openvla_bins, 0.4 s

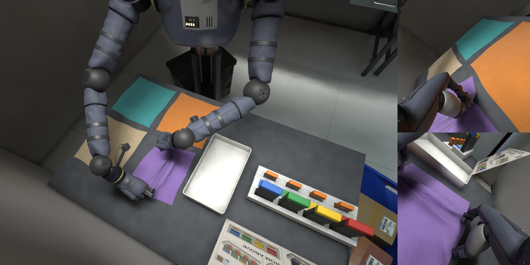R -225 236 881, 7 48 87, 88 39 -29, 60, tips 14 4 125, 24 79 125, 6 79 126, -10 40 66, -22 39 60. L -123 62 944, 6 48 88, 87 41 -28, 0, tips 13 -33 124, 22 -43 123, 7 -45 124, -10 -43 56, -22 -42 50. Base. Camera 891, -6 -48 -88

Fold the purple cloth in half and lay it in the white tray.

128 126 125 128 128 128 125 129 138 128 128 126 129 128 128 128 128 128 128 128 128 128 128 128 128 128 128 128 1 128 128 128 128 128 128 128 128 128 128 128 128 128 128 128 128 128 128
